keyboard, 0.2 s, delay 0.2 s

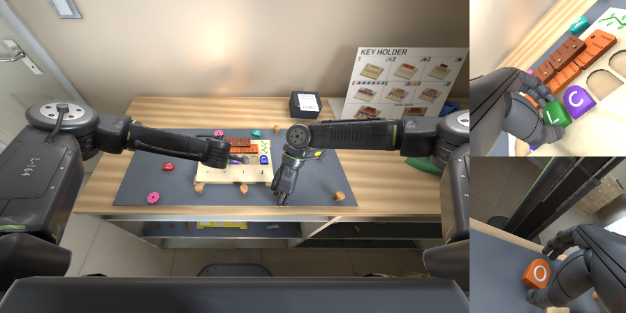R 159 539 239, 0 100 0, -39 0 -92, 51, tips 13 8 104, 20 71 105, 6 71 105, -9 34 55, -18 33 50. L -35 527 374, -1 100 5, -1 5 -100, 31, tips 12 -18 104, 21 -61 105, 6 -61 105, -9 -35 47, -18 -35 43. Base. Head 0 54. Camera 566, 0 81 59, 100 0 0

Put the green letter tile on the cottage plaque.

L> a1 e1 x15 thumb 1 1 1 ring 0 -1 -1
